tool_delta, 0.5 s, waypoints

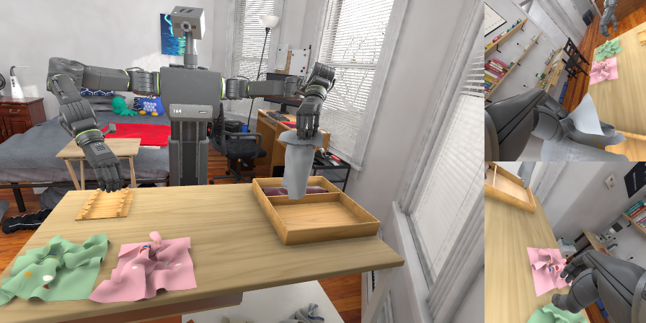R -321 326 582, 5 100 -4, 81 -7 -58, 28, tips 13 19 104, 18 60 105, 3 60 105, -11 60 102, -23 62 92. L 192 179 695, 4 99 -10, 50 7 86, 0, tips 14 -32 104, 18 -46 106, 5 -44 105, -11 -39 103, -23 -40 92. Base. Camera 499, 3 37 93, 100 -8 0

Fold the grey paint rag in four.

R500500500500500500499t500500500i500500500m500499500l500500500 L499501500500500500500t505461475i498527486m500512493r500501499l500500500 B500500500
